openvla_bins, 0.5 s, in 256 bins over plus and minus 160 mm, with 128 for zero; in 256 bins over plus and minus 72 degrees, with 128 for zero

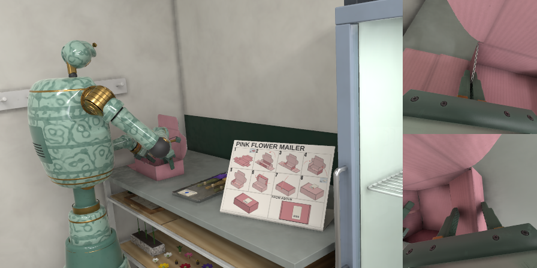R -172 164 2135, 17 77 62, 63 40 -67, 48. L -286 157 2357, 65 56 52, 56 11 -82, 3. Base. Camera 635, -9 -98 -20

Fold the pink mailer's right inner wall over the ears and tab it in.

139 148 138 109 141 117 94 128 128 128 128 128 128 0 128 128 128
